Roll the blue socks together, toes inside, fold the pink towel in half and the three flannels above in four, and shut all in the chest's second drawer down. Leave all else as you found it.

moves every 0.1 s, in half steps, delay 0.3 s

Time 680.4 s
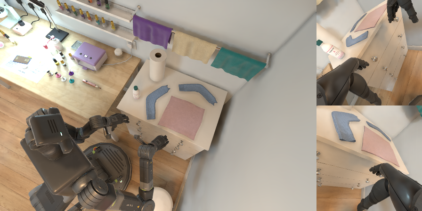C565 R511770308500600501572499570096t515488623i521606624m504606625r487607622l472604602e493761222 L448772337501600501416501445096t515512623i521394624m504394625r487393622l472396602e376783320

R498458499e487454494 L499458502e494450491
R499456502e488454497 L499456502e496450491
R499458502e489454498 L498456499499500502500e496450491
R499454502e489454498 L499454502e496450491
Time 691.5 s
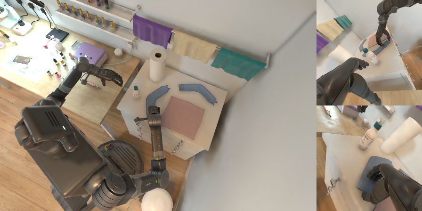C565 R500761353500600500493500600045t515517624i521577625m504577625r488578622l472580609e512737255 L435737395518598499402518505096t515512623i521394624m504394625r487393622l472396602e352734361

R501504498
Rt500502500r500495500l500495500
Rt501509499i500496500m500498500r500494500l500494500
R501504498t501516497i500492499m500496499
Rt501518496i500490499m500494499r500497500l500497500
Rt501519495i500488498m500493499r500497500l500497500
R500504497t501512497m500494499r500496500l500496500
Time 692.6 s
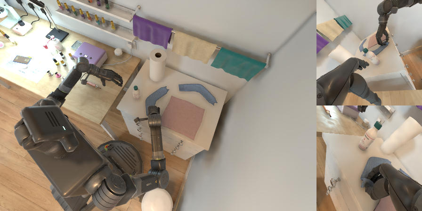C565 R500762353500600500493500600008t517542619i521563623m504567623r488568622l472570609e512737255 L435737396518598499402518505096t515512623i521394624m504394625r487393622l472396602e352734361

Rt500495501m500500501r500498500
Rt500494501i500504501m500501501r500502500l500502500
Rt500496501i500505501m500502501r500501500l500501500
Rt500502500i500502501m500501501l500499500
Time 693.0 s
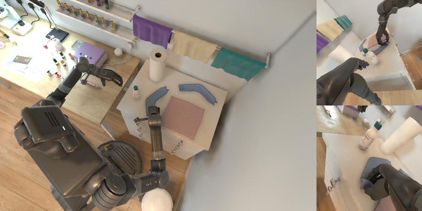C565 R500762353500600501493499600014t515534622i521562624m504566624r488562622l472565609e512737255 L435737395518598499402518505096t515512623i521394624m504394625r487393622l472396602e352734361

Rt500508498i500499500m500500501r500499500
Rt501511497i500497500m500499500
Rt502516495i500493498m500496499r500499500
Rt502517494i500491498m500495499r500499500
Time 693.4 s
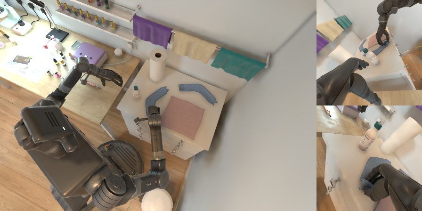C565 R500762353500600501493499600017t515532623i521563624m504566624r488563622l472565609e512737255 L435737395518598499402518505096t515512623i521394624m504394625r487393622l472396602e352734361

Rt501515494i500491498m500495499r500498500l501499500
Rt501515493i500490497m500496499r500498500l501498500
Rt502516493i499489497m500496499r500497500l500497500
Ri499488496m500496499l500497500
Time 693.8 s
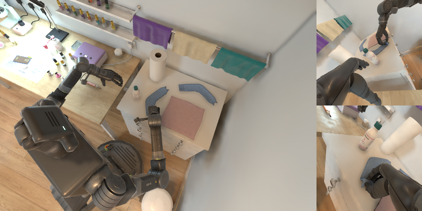C565 R500762353500600501493499600002t517544620i521560624m504562623r488562622l472564609e512737255 L435737395518598499402518505096t515512623i521394624m504394625r487393622l472396602e352734361

Rm500496499r500498500
Rt502517492i500487496m500496499r500498500l500498500
R501504498m500496499
Rm500495499
Rt502518491i499486495r500499500l500499500
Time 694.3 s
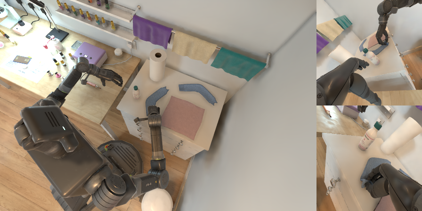C565 R500762353500600501493499600000t516545621i521560624m504559623r488558622l472560609e512737255 L435737395518598499402518505096t515512623i521394624m504394625r487393622l472396602e352734361

R500504497r500498500
R500496500500502500500t502519491m501496498l500499500
R501484506502506501500
R501468511506510499500i499485495l500499500
R500452516508514499500m500495498
R501440518510518500500r500499500
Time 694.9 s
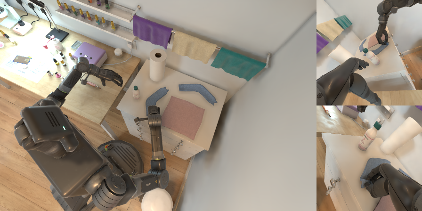C565 R500761353500600500494500600000t517545621i522560625m504558624r488556622l472558609e512737255 L435737395518598499402518505096t515512623i521394624m504394625r487393622l472396602e352734361

R499432520513520500500t501519491l500499500
R499430517513522500500i498484494m500495498
R497430510511522499500
R495432506513524497500t502519490
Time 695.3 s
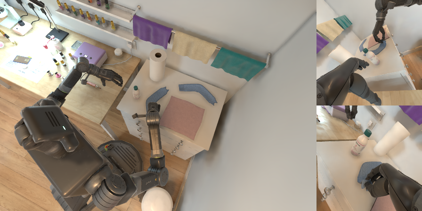C565 R500752356500600506504494600000t517545621i522560625m504557624r488555622l472557609e511737258 L435737396518598499402518505096t515512623i521394624m504394625r487393622l472396602e352734361

R493434502515524494500m501494498r500499500
R492436501515524494500
R491438498516524493500l500499500
R491440498516524493500e500490526
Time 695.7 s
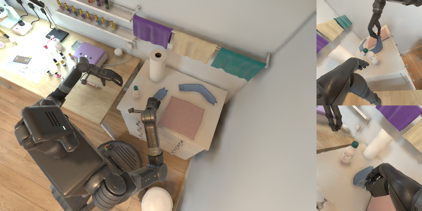C565 R499739359503599515519485597000t516546621i522560625m504558624r488555622l472557609e510736263 L435737396518598499402518505096t515512623i521394624m504394625r487393622l472396602e352734361

R491442498516526493500e514480524
R491442498515526494500e523470529
R490442497515524494500e520470532
R490442497515524494500t502520490e508476538
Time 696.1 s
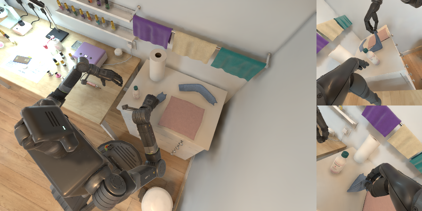C565 R497727359511596524534473590000t516546621i522560625m504558624r488554622l472556609e508736268 L435737396518598499402518505096t515512623i521394624m504394625r487393622l472396602e352734361

R490440497516524493500
R491440495515524491500
R491438495513524490500
R491438495512524489500
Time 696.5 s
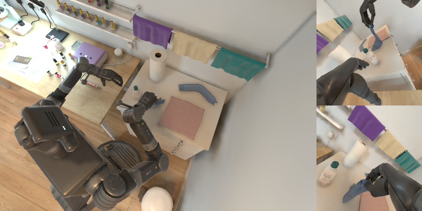C565 R496715359520593532547462580000t516546621i522560625m504558624r488554622l472556609e511730274 L435737396518598499402518505096t515512623i521394624m504394625r487393622l472396602e352734361

R489436494513524487500i498483493
R488436493513524487500e466482555
R488436490513524487500e426508553
R490444490510522490500e409520545
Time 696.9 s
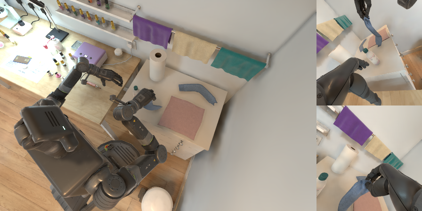C565 R494703359531588536556452567000t516546621i522560625m504558625r488554622l472556609e508726284 L435737396518598499402518505096t515512623i521394624m504394625r487393622l472396602e352734361

R492454491508518491500e423516535
R496464492506514492500e449504525
R496474492505510494500e466500516
R499486494503506497500e482498509
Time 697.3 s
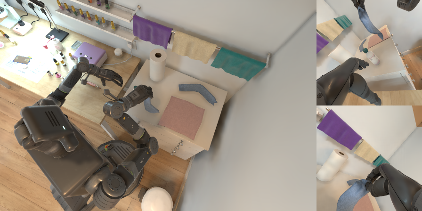C565 R492691358543582537562443554000t515546621i520560625m504558625r488554622l472556609e497726294 L435737396518598499402518505096t515512623i521394624m504394625r487393622l472396602e352734361

hold
hold
hold
hold
